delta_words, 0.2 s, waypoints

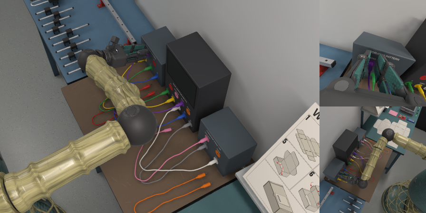R -75 1208 1072, 83 31 46, 48 0 -88, 22. Camera 1333, 0 83 55, 100 0 0

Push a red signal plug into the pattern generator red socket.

R up 10 near 20 tipaway 0
